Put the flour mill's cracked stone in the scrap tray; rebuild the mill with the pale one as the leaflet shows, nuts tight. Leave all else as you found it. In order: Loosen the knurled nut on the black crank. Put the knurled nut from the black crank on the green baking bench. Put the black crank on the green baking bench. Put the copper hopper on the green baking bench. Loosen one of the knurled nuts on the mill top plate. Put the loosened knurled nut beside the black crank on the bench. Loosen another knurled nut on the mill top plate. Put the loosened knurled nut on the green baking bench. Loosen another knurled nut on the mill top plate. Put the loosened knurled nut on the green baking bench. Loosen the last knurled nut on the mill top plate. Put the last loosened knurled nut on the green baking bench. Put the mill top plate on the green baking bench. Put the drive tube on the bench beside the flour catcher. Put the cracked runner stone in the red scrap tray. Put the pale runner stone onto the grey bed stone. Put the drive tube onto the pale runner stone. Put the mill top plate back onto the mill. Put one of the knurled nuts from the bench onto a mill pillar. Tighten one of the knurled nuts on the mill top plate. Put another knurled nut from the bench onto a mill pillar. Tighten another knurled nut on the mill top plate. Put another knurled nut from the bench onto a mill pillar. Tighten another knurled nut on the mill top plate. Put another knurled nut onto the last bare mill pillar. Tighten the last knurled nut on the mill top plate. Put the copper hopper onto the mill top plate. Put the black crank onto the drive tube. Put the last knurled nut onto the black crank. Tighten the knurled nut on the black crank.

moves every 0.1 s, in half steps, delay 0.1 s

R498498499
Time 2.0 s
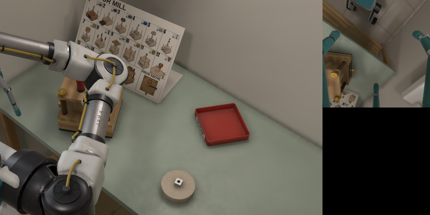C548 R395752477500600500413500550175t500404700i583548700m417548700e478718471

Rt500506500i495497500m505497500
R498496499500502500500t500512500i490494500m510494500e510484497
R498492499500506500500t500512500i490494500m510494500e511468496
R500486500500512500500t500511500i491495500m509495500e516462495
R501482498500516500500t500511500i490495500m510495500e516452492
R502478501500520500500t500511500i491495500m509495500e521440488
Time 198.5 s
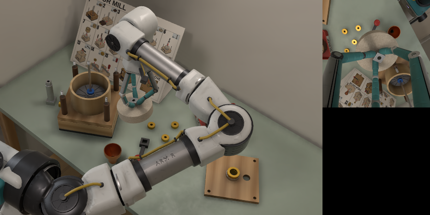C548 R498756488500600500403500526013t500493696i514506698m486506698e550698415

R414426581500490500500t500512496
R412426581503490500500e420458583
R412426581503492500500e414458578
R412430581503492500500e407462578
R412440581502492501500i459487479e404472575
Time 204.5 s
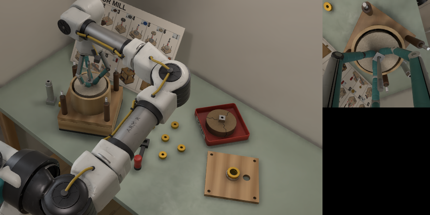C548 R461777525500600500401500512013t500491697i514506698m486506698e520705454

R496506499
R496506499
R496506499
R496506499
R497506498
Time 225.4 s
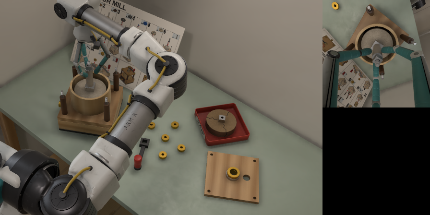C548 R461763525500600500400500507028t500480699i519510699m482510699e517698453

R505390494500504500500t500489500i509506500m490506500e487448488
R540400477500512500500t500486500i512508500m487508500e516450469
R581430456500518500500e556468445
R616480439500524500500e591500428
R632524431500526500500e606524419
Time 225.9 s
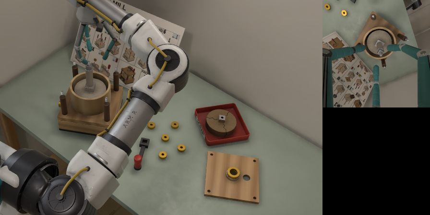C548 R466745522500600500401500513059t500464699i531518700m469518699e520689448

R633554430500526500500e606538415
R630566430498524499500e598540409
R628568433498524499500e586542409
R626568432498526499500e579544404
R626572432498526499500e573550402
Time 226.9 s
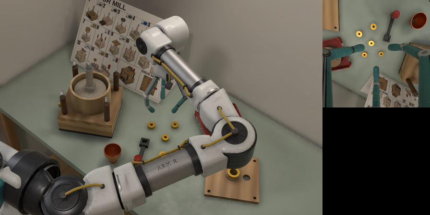C548 R524770493499600500413499549062t500463699i532519700m467519699e556705406

R629570432498524499500
R629570432501524498500e521540408
R629570432501526498500e515534416
R628570433501526498500
R621568436500524497500
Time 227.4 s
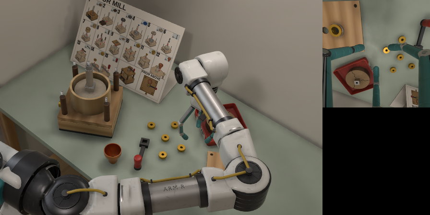C548 R553786478499600500424499565062t500463699i532519700m467519699e562714386

R613564440500522497500
R596558449498520499500
R580550457500518500500
R560544467501514498500
R542536477501510498500
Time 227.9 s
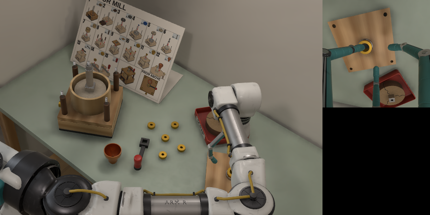C548 R576801466499600500436500576062t500463699i532519700m467519699e563721375

R524522485500506497500
hold
hold
hold
R497518500500498500500e501502506
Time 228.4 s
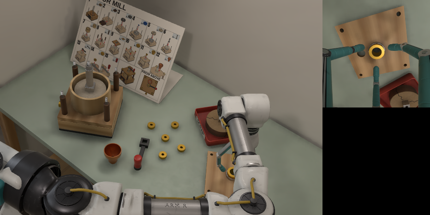C548 R582806463500600500439500579062t500463699i532519700m467519699e563723373

R497536500e500506507
R497546500500498500500
R497538500
R498524499
hold
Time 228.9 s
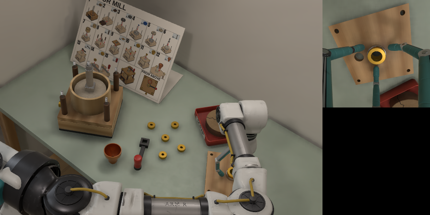C548 R582813463500600500438500579062t500463699i532519700m467519699e563724374

hold
Rt500502500i498499500m502499500
Rt500507500i493496500m507496500
Rt500511500i490494500m510494500
Rt500510500i490494500m509494500
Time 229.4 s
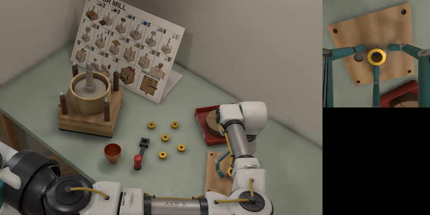C548 R583814463500600500438500579053t500468699i529517699m471517699e563724374

Rt500506499i491495498m508495498
Rt500515496i480488494m519489494
Rt500525492i468482488m531483488
Rt500526491i467481486m532482487
hold
Rt500524492i468480487m532481487
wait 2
R496478499
R494454501
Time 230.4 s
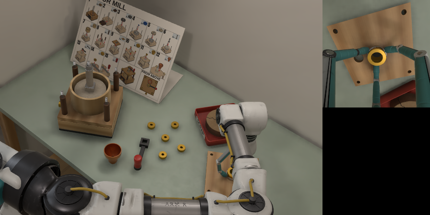C548 R583814463500600500438500579038t500476698i523514699m478513699e563725374

R489420504
R481394508
R465378516
R449372524e500462517
R430380533e498456526
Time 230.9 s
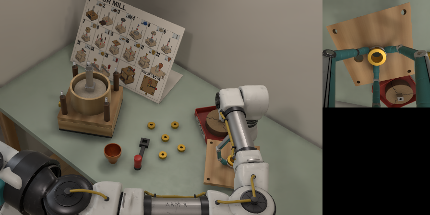C548 R579796465500600500438500579038t500476698i523514699m478513699e563721373

R416392539
R402408547
R393420552
R386432555
R384436555e489470564
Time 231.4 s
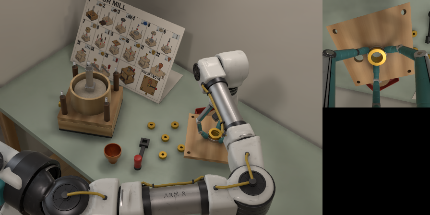C548 R560776474500600500438500579038t500476698i523514699m478513699e562712381

R384438555e484464571
R384438555e480460573
R382440557e478460573
R382440557
R384440555
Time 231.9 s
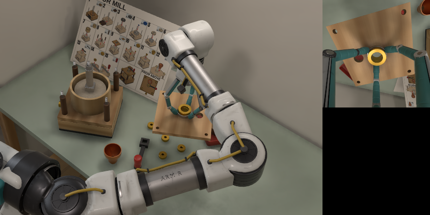C548 R535764487500600500438500579038t500476698i523514699m478513699e558704397

R384438555
R384440555e456460582
R384440555e450456580
R382440557
R384440555
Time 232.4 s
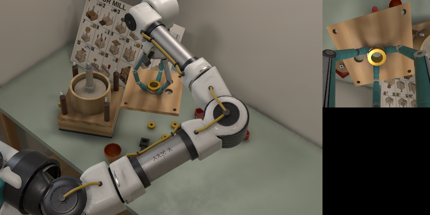C548 R511751499500600500438500579038t500476698i523514699m478513699e549695415

R384440555
R385440556502502501500e427462578
R384440555e419458574
R384442555
R380450557
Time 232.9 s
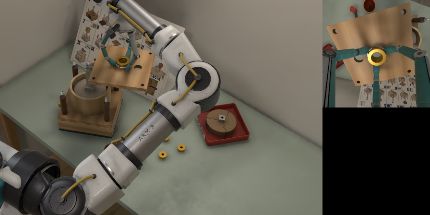C548 R486740512500600500439500579038t500476698i523514699m478513699e534686433

R380466557
R388500553e418498563
R404536545e434512555
R434562531e464524538
R464572515
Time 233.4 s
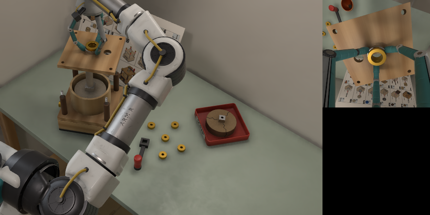C548 R463739524500600499439500579038t500476698i523514699m478513699e515682448

R485564504
R496552499
R498528499
R497510498
hold
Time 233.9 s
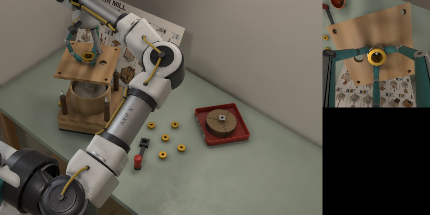C548 R460751525499600500439500579038t500476698i523514699m478513699e515688451

hold
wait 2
R496498499
R497502498500502500500
R497506498
R497508498
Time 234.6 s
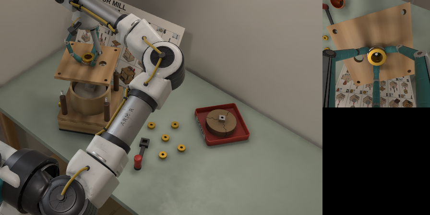C548 R460752525499600500439500579038t500476698i523514699m478513699e515689451

R497508498
R497508500
R497510500
R498510499
R497510498
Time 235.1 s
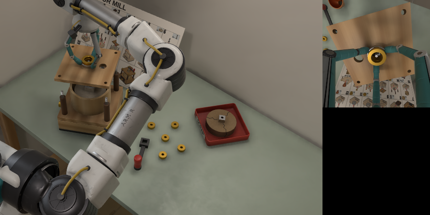C548 R460755525499600500440500580038t500476698i523514699m478513699e515690452

R497508498
R497508498
R497510498
R498510499
R498510499
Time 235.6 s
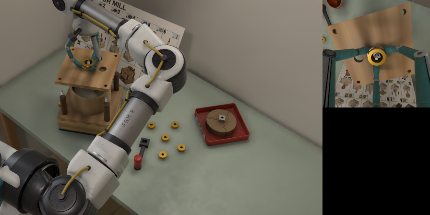C548 R460758525499600500440500580038t500476698i523514699m478513699e516692452

R497508500
R496508499
R496508499
R497510498
R497510498e500500500
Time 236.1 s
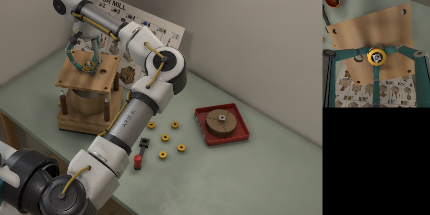C548 R460761525499600500440500580038t500476698i523514699m478513699e517694452

R498510499e500500500
R497508498e499502502
R497508498
R497508500
R498510499
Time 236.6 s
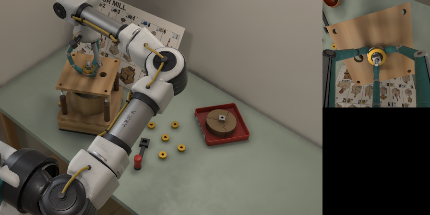C548 R460764525499600500440500580038t500476698i523514699m478513699e517694452

R496510499
R497510498
R497508498
R497510498t500523493i467480486m532481486
R498510499
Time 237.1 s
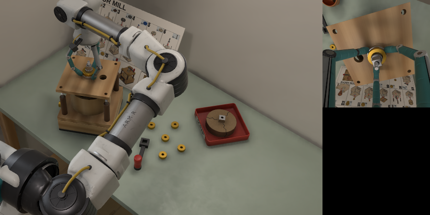C548 R460767525499600500440500580038t500476698i523514699m478513699e517696453

R498510499
R498508499
R496508499
R496510499
R496510499
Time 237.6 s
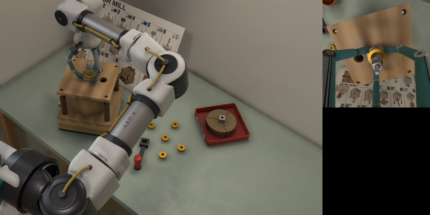C548 R460770525499600500440500580038t500476698i523514699m478513698e518697453

R497510498
R498508499
R498508499
R498508499
R497510498
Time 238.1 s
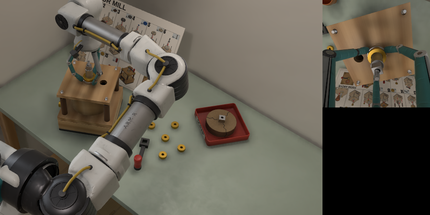C548 R460773525499600500440500580038t500476698i523514699m478513698e518699453

R497508498
R496504499
hold
hold
R498502499t500512497i483489495m517490495
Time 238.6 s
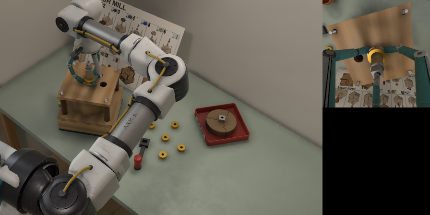C548 R460775525499600500440499580038t500475698i523513699m478513698e518700453

Rt500501500i500500501m500500501
Rt500499500i501501500m499501500
Rt500499500i501501500m499501500
Rt500498500i501501500m499501500
Ri501501500m498501500
Ri501501500
hold
R496490499t500495500i505503500m494503500
R496466499t500493501i506503501m493504501
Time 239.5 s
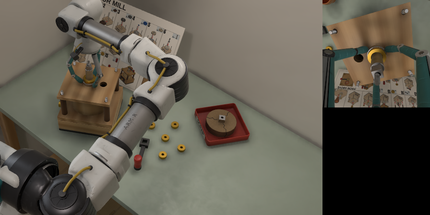C548 R460775525499600500440499580044t500472698i525515699m476514698e518700453

R497430500t500494501
R498396499i501500501m499501501
R500372497500496497500
R501354496500486497500e474434491
R522368481500470500500t500505500i495497500m504497500e499440474
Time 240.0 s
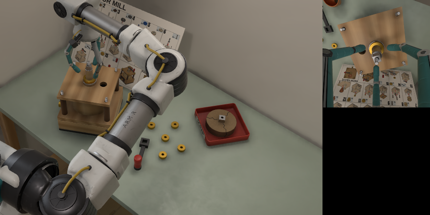C548 R460760525500600500439500580057t500465699i530517700m470518700e517694452

R554410458500454500500m504497500
R587474438500444500500t500505500i495497500m504497500
R603534430500438500500t500505500i496498500m505498500
R607576428498438499500t500507499i491495498m509495498
R601596428498438499500t500501500i499499500m502499500e597572430
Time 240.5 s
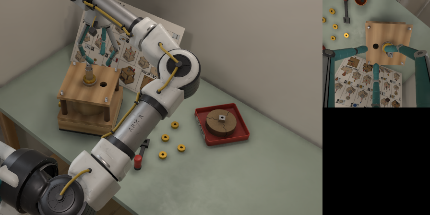C548 R473745516500600501417499556044t500472699i524514700m475514700e527689443

R597602430498438499500t500499500e589570424
R594604431498436499500e582572421
R596606432498436499500i501501500e575576416
R598606433498436499500e570572407
R596604432500438500500
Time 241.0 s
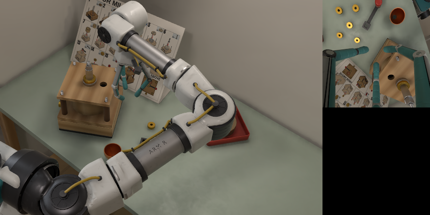C548 R495767501500600500401500511040t500473699i523513700m477513699e546705426

R594606431500438500500
R588606436500438500500
R580604443500442497500
R566596452500448497500
R550588463501456498500e518538443
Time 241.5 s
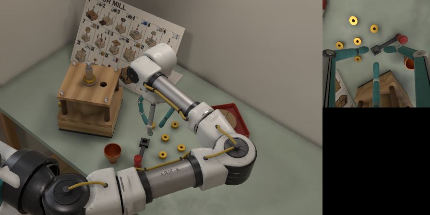C548 R516791487499600500406499466040t500473699i523513700m477513699e557719405

R535576474500464500500
R521562486500472500500
R509542492501480498500
R502522497
hold
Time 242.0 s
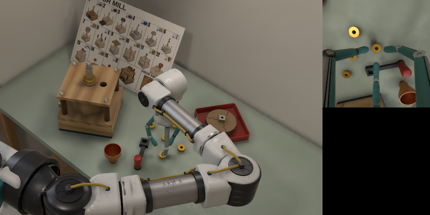C548 R524807482499600500418499442040t500473699i523513700m477513699e560726398

R497500500500500500500
hold
hold
R498518496
R499538494
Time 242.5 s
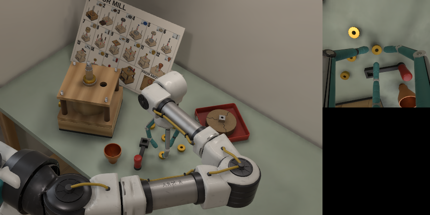C548 R524808482500600500419500441040t500473699i523513700m477513699e560726398

R499548494
R500540497t500502500i497499500m502499500
R498526499t500508500i496497500m504498500
Rt500510500i496497500m504497500
Rt500504500i496497500m504497500
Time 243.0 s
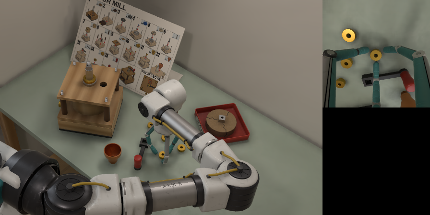C548 R524817481500600500419500441035t500477699i520512700m479512699e560730397

Rt500503500i496498500m504498500
Rt500500501i499500500m501500500
Rt500505499i494497498m507497498
Rt500510496i487493495m513493495
Rt500513495i483490493m517490493
hold
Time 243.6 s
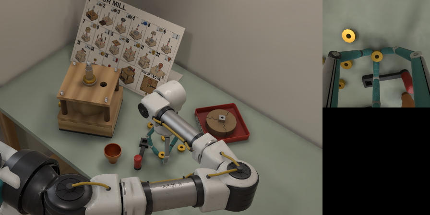C548 R524817481500600500419500441023t500484699i517509699m483510699e560731397

R497494498500498500500
R496480499500490500500i484492495
R492460501500480500500
R480434507500466500500
R465414514501454498500e497460520
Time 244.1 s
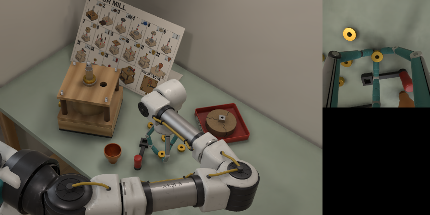C548 R524815481499600500422500437022t500485698i516508699m484509699e560730397

R444396521500442500500i483493494e491450538
R427386528500432500500e485446554
R413382532498426499500e478446566
R405384536498422499500e472444571
R400386537500420500500
